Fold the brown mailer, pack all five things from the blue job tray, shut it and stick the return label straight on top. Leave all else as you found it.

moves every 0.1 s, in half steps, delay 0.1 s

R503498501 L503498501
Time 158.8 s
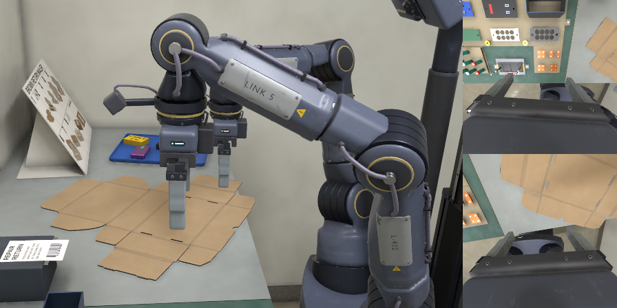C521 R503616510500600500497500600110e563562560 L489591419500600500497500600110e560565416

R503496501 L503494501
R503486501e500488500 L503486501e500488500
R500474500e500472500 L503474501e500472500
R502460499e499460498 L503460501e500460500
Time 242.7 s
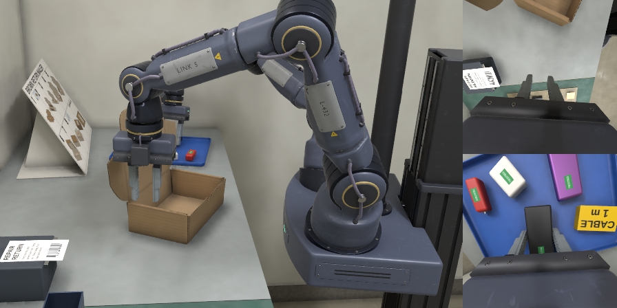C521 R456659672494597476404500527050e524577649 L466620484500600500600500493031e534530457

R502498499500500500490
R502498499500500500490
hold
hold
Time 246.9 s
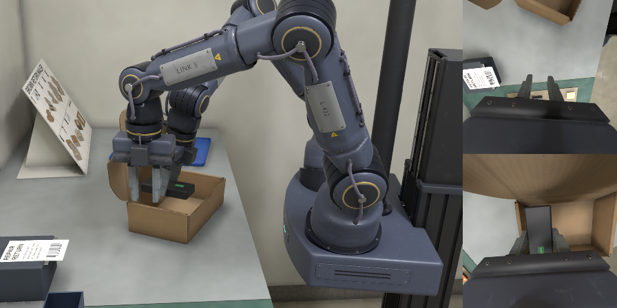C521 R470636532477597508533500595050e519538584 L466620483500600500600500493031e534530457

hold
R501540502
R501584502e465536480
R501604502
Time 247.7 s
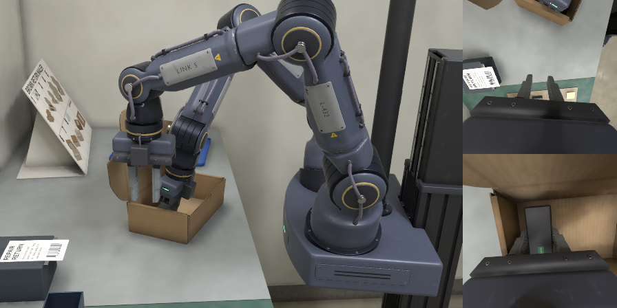C521 R470658532477597508533500595050e511547578 L466620483500600500600500493031e534530457

hold
hold
hold
hold
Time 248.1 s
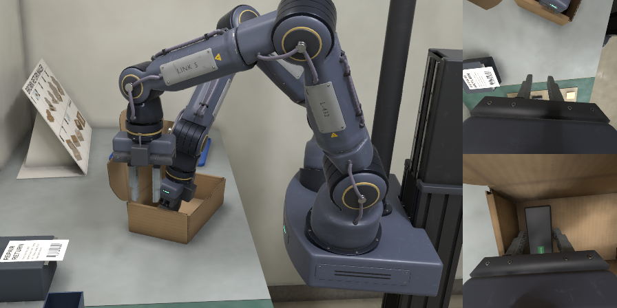C521 R470659532477597508533500595059e510548577 L466620483500600500600500493031e534530457

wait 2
R503470501
R503436501
R501400502
R505388509500496500500e538458543
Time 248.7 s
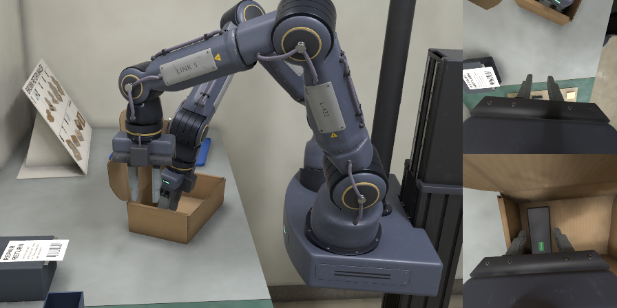C521 R470651532477597508533500595059e513545579 L466620483500600500600500493031e534530457

R519408540501484497500e544458567
R536442578501470497504e553460589
R550476605501460497500e560466602
R554490612501456497500
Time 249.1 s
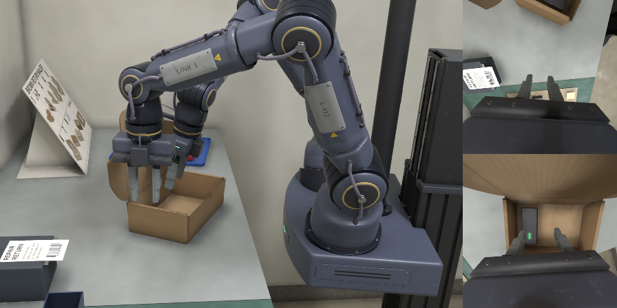C521 R474635543477597505519500598059e523536593 L466620483500600500600500493031e534530457

R556498615500454496500
R556500617500454496500
R551500615500454496500
R541502618502452495500
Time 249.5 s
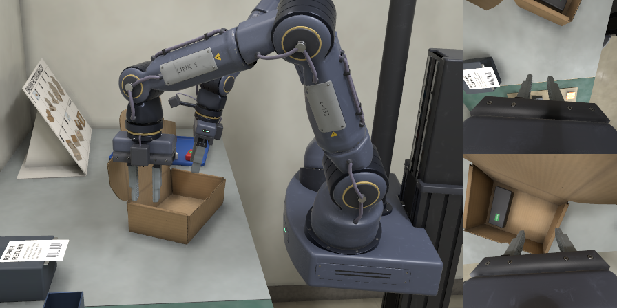C521 R485634566479598497486500599063e538530612 L466620484500600500600500493031e533530457

R515504621503450496500
R487506617503448496500
R457508613503448496500
R436508603504450498504
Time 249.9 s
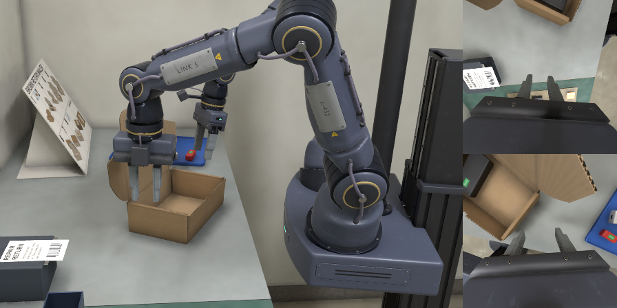C521 R486635591484598491452500588063e552530624 L466620484500600500600500493031e533530457

R424510596504452498500
R417510593505452497500e448560552
R414510594506452499500e444568552
R414510594504454500500
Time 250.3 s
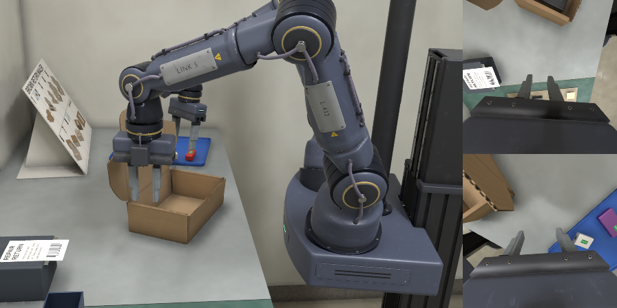C521 R470637611489599489425500566067e544539634 L466620484500600500600500493031e533530457

R416508591504454500500
R415510592504454500500
R413510593504454500500
R414510590504454500500
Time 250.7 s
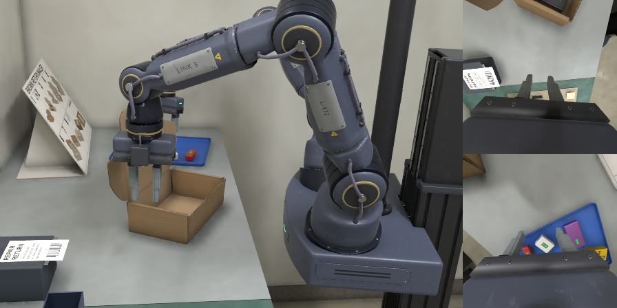C521 R453640631494599488408499539067e532555642 L466620484500600500600500493031e534530457

R425508577504460500500
R438506564504468500500
R448504556504472500500
R467502535504480500500
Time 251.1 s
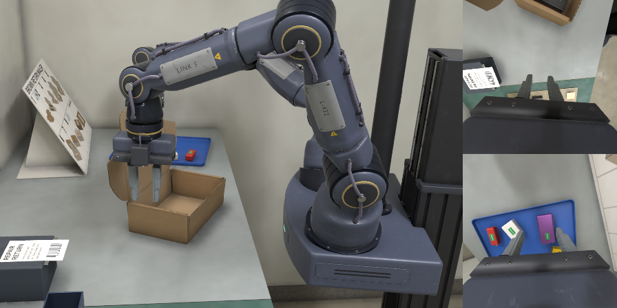C521 R438642647498599488401500513067e517572640 L466620484500600500600500493031e534530457

R486500512
hold
hold
hold
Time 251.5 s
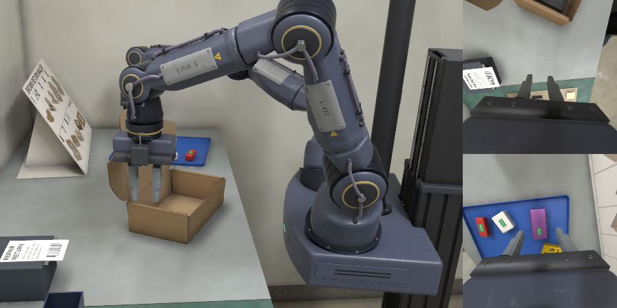C521 R435642650499599489400500507067e511579637 L466619484500600500600500493031e534530457

hold
hold
R502496495
hold
hold
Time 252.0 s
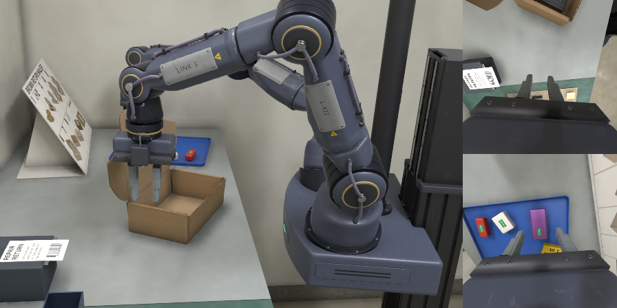C521 R434642649499599490400500507067e511578636 L466620484500600500600500493031e534530457

hold
R505532497
R509564495500502500500
R509578495
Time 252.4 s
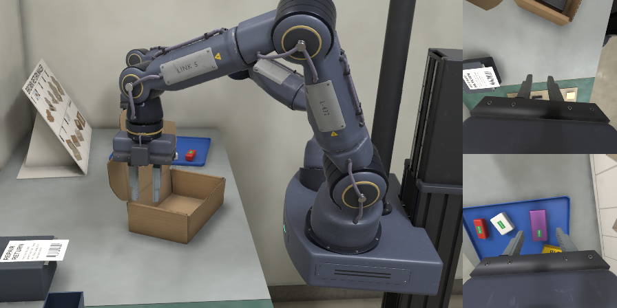C521 R435646649499599490400500507067e511578637 L466620484500600500600500493031e534530457

R505564497
R504546498
R504524498
R502508499
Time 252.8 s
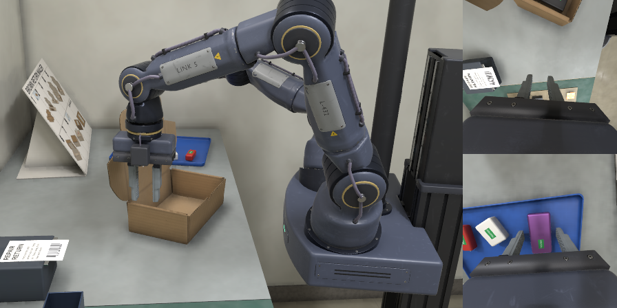C521 R435659649499599490400500508067e511584639 L466620484500600500600500493031e534530457

R502502499
hold
R501498497500500500460
R502496499500500500460
R502498499500500500460
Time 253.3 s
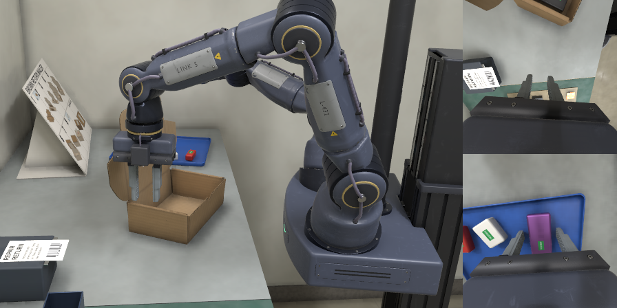C521 R435659649499599490400500508067e511584639 L466620484500600500600500493031e534530457

hold
R502498499500500500460
R502498499500500500460
R502498499500500500490
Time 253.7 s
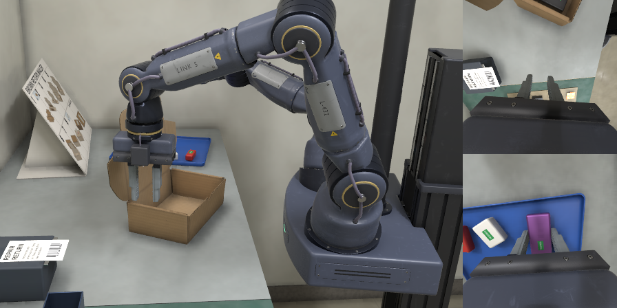C521 R435660649499599490400500508046e511584639 L466620484500600500600500493031e534530457

R504498498500500500490
R504498498500500500490
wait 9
R505448497500502500500
R511404492500506500500e519452501
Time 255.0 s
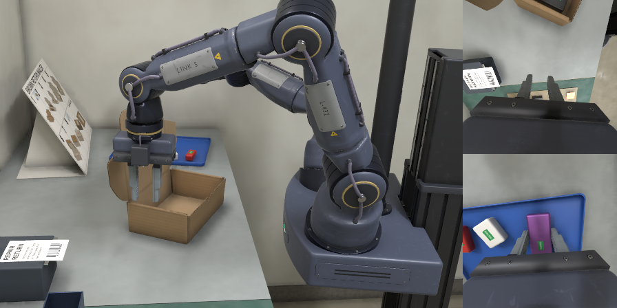C521 R436660649499599490400500508045e511584639 L466620484500600500600500493031e534530457

R531400468501518502500
R555438442500530500500
R572462422498540501500
R586474410497550499500
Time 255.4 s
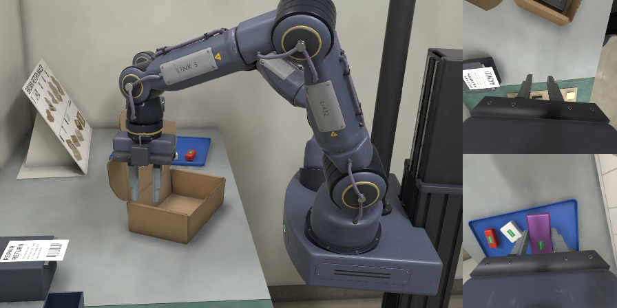C521 R441644643498600490402499519045e519570641 L466620484500600500600500493031e534530457

R593486402499554498500
R596488398499556498500
R597486396499556498500
R598486397497556499500
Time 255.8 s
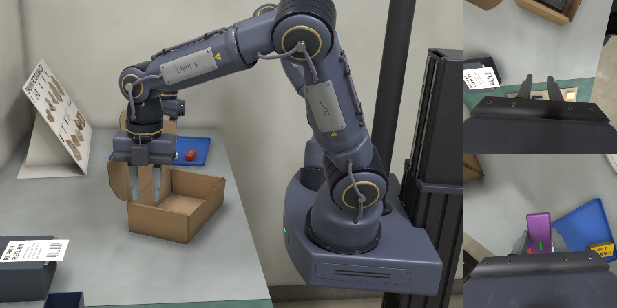C521 R459640624494599492415499553045e534550639 L466620484500600500600500493031e534530457

R596486398498556501500
R595488401500554500500
R588488396499556498500
R577488388499560498500e520466456
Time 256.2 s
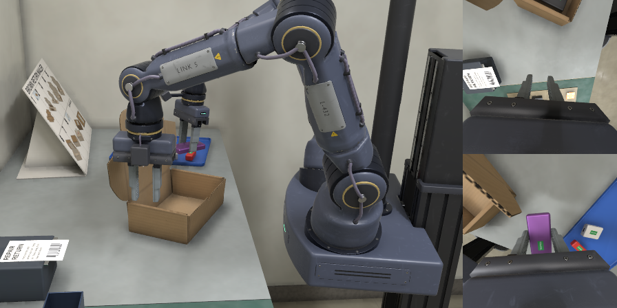C521 R479637603491599495443499582045e545536629 L466620484500600500600500493031e534530457

R550490379499562498500
R514494375497562499500
R480498371497562499500
R457500374500558500500
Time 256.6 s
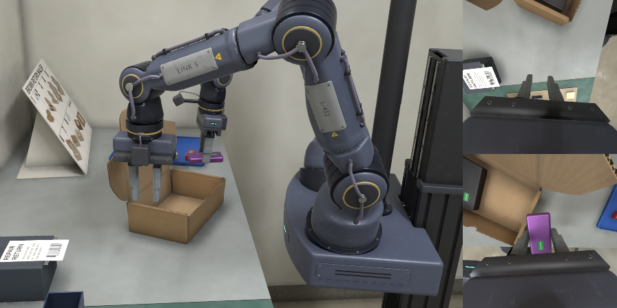C521 R489636579490599499483500599045e544531619 L466619484500600500600500493031e533530457

R442500375500556500500
R440502380498556501500
R456500410499542503500
R480500456499520503500
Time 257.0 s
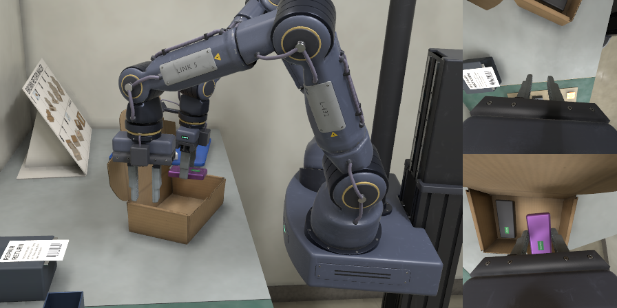C521 R478636553491600503524500597045e526535602 L466620484500600500600500493031e534530457

R498498492
hold
hold
R501498502
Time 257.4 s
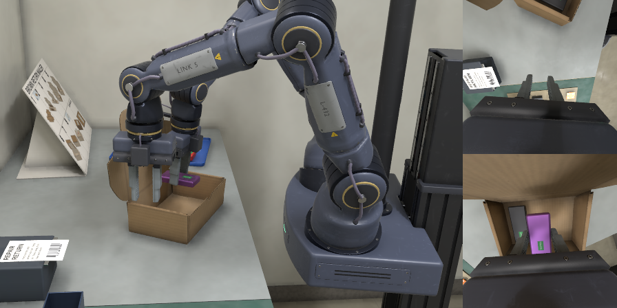C521 R476636547490599503533500595045e523536597 L466620484500600500600500493031e534530457

hold
R500498504
hold
hold
hold
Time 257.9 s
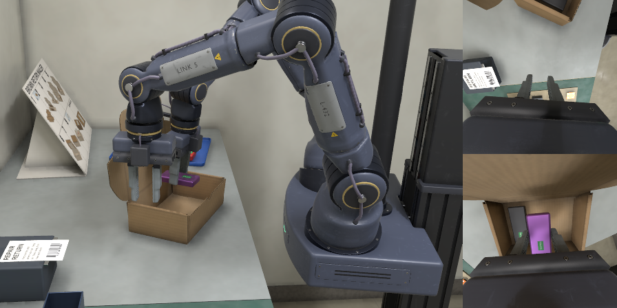C521 R475637548490599503532500595045e523536598 L466620483500600500600500493031e534530457

R503542501e475520495
R504584498e456536485
R504604500
R502586499
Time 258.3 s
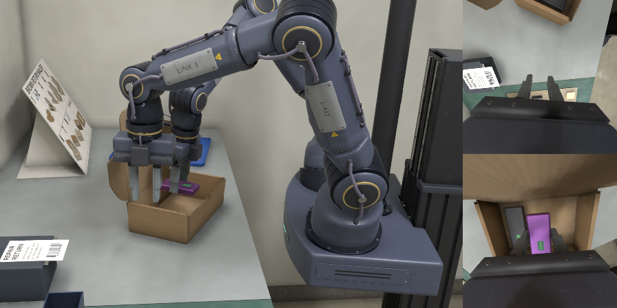C521 R476645547490599504532500595045e518540596 L466620483500600500600500493031e534530457

R503558501
R503532501500500500514
R503514501500500500508
hold
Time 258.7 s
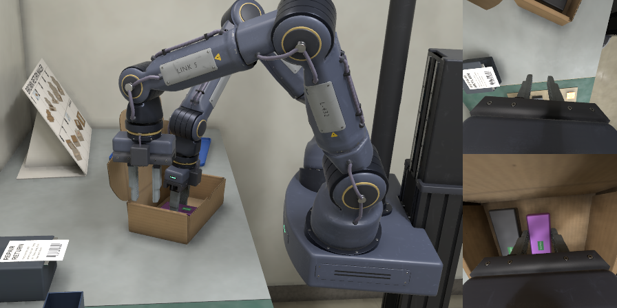C521 R476659547490599503532500595045e512545592 L466620483500600500600500493031e534530457

hold
hold
hold
hold
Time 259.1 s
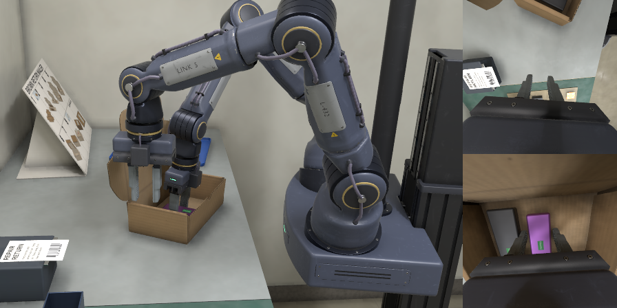C521 R476660547490599504532500595053e512546592 L466620483500600500600500493031e534530457

hold
R501470502
R501436502
R503400501
R506386511500502500504e553458538
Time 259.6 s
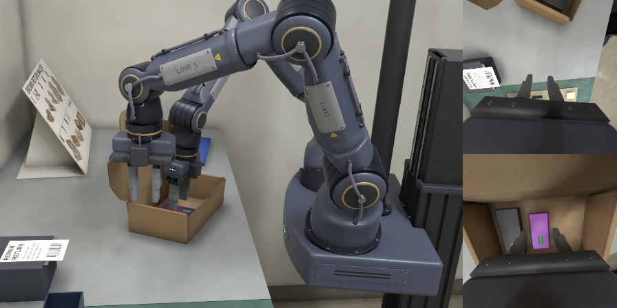C521 R475651548490599504532500595053e515543594 L466620483500600500600500493031e534530457

R519408549501512502500
R532442592501522502500
R542478620502528504500
R546492632504530503500
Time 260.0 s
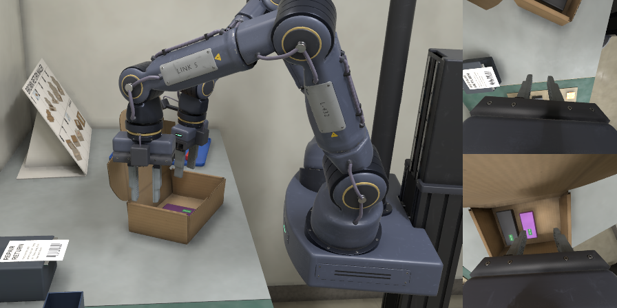C521 R480634560489599505542500591057e528534603 L466620483500600500600500493031e534530457

R546500632504530503500
R546500632504530503500
R542500633505532504500
R533502636505532504500
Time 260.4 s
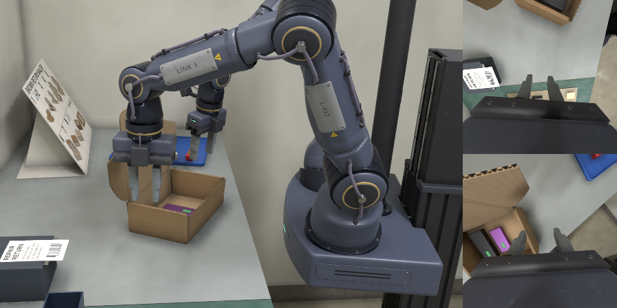C521 R489634587488599509560500580057e545528613 L466620484500600500600500493031e534530457

R507506634504534503504
R480508630504534503500
R446512621505534504500
R421516609506532503503e439532525
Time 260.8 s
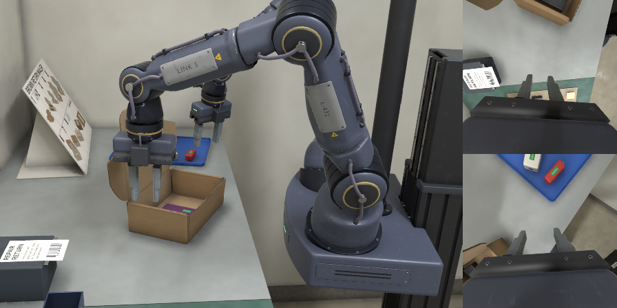C521 R488636614488598514578500563059e554527618 L466620484500600500600500493031e533530457

R409518599505530502500
R403518595505530502500
R400516595505532504500
R407516586505528504500
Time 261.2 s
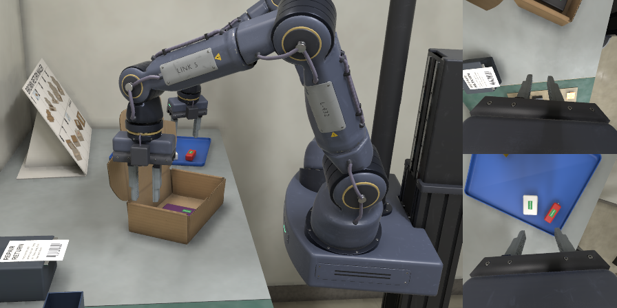C521 R469640635491598520590499544060e540534622 L466620484500600500600500493031e534530457

R441510556504518503500
hold
hold
R500498496501500502504
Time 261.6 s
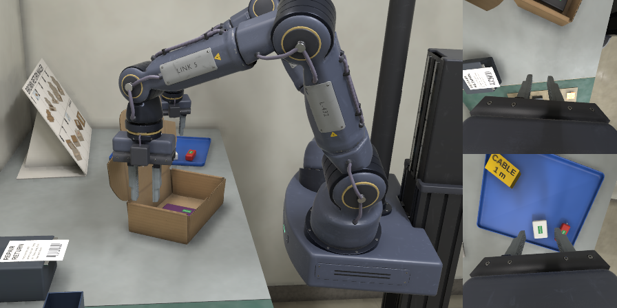C521 R459642645492597522594500534060e530542625 L466620484500600500600500493031e534530457

hold
hold
hold
hold
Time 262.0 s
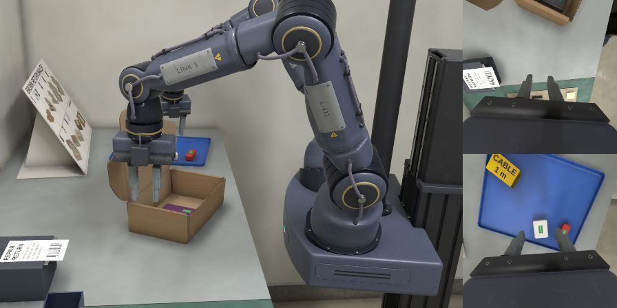C521 R459642645492597523594500534064e530542624 L466620484500600500600500493031e534530457

R502498499500500500497
hold
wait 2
R503498496
hold
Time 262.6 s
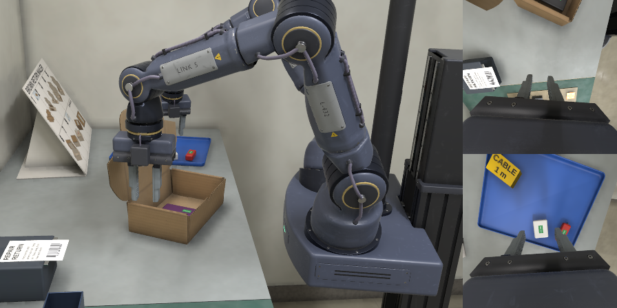C521 R459642644492597523594500534061e530542624 L466620484500600500600500493031e534530457

hold
hold
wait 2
R503532501500498500503
R501564502
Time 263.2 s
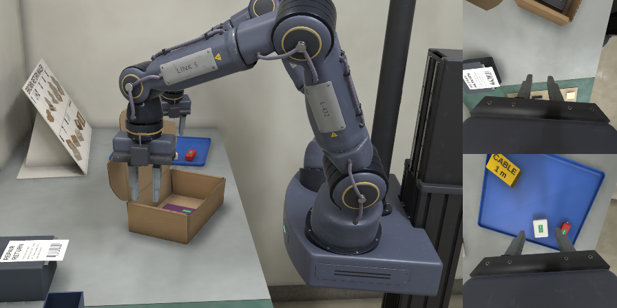C521 R459642644492597523594500534061e530542624 L466620484500600500600500493031e534530457

R501578502500498500500
R500564500501498502497
R504546498
R502526499
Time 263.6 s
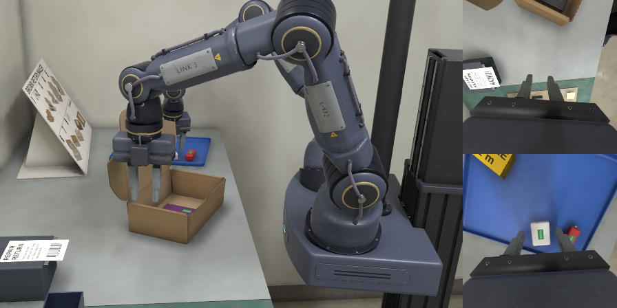C521 R459657644492597523593500536064e524548625 L466620484500600500600500493031e534530457

hold
hold
hold
R502498499500500500460
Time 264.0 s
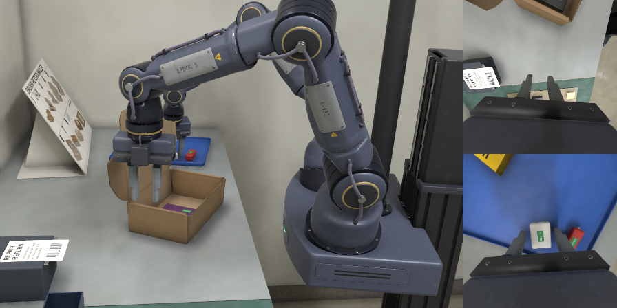C521 R459659644491597523593500536059e522549625 L466620484500600500600500493031e534530457

R502500499500500500460
R502500499500500500460
R502500499500500500490
R502500499500500500490
R502500499500500500490
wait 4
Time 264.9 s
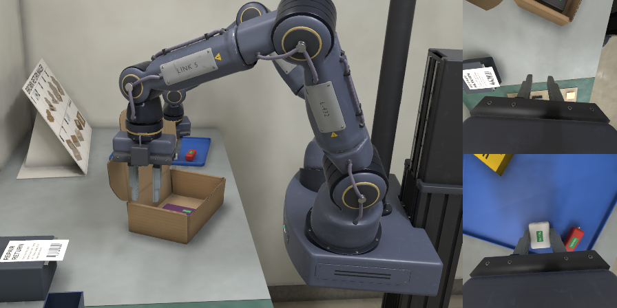C521 R459659644491597523593500536039e522549625 L466620484500600500600500493031e534530457

hold
R504450498e524480503
R509402491500498500500e549454499
R526386464500488500500
R547406430500478500500
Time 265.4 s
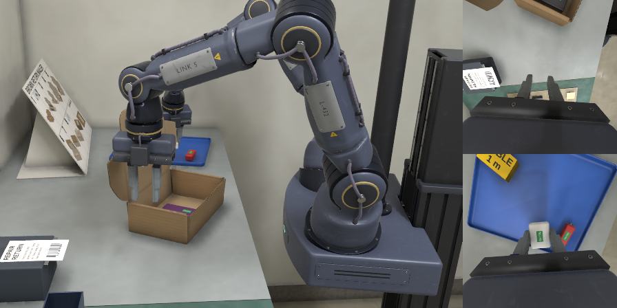C521 R460646643491597523593500537039e527545625 L466619484500600500600500493031e534530457

R560424408500472500500
R568432397500468500500
R573440392499466498500
R573442390499466498500
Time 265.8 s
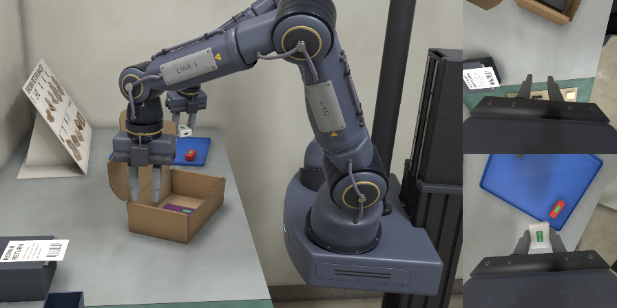C521 R472631624486597521583500555039e543532620 L466620484500600500600500493031e534530457

R570446387499466498500
R559454384500464500500
R536476375500460500500
R507504370499458498500
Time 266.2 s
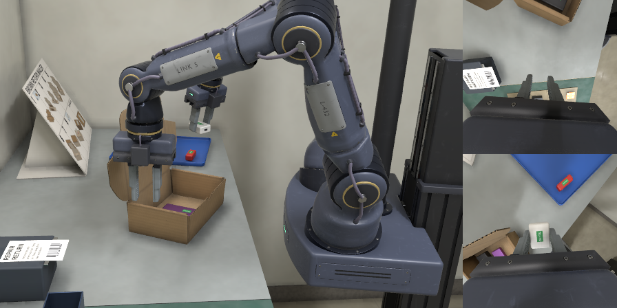C521 R485621601481597517567500574039e559525616 L466620484500600500600500493031e533530457

R475536373499460498500
R450554382498462501500
R440566389498464501500e379540466
R441562400498468501500
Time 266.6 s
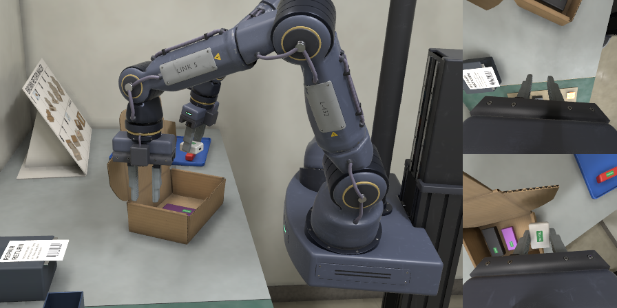C521 R479629576479597511544499590039e545527611 L466620484500600500600500493031e533530457

R462540436498480501500
R487512475
R499500498
hold
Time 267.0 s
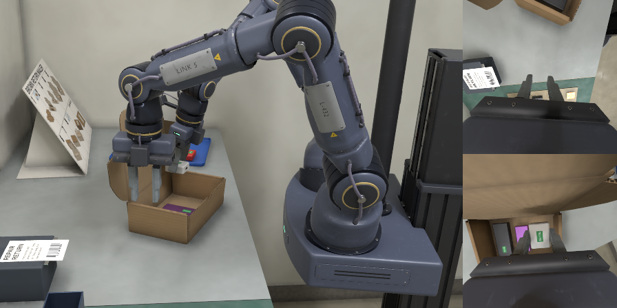C521 R473636565477597508533500595039e530533605 L466620484500600500600500493031e534530457

R500506500
R500542500
R501582502
R503598501
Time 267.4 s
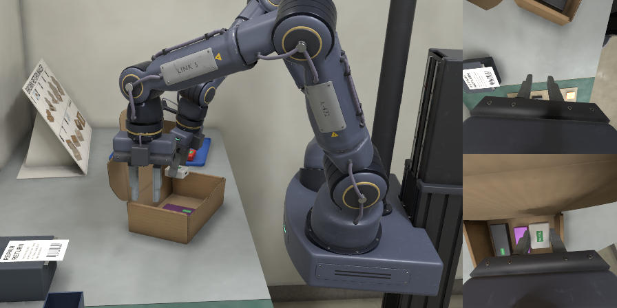C521 R472642565477597508533500594039e528534605 L466620484500600500600500493031e534530457

R504588500
R503558501
R503532501501500502515
R502512499501500502508
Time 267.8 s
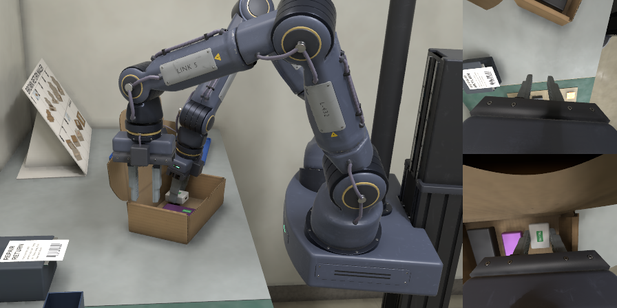C521 R472658565477597508533500595039e518540599 L466620483500600500600500493031e534530457

hold
R501500502
hold
hold
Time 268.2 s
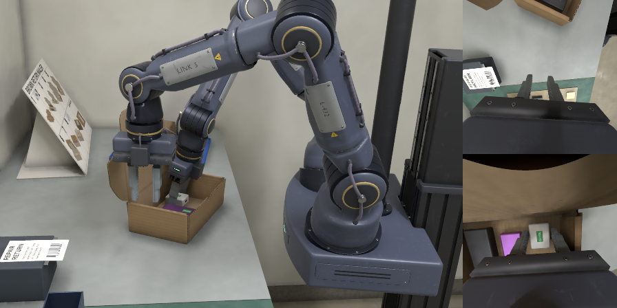C521 R472659565477597508533500595047e517541598 L466620483500600500600500493031e534530457

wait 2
R503468501
R503436501e534478530
R503402501
R507390505499496498500
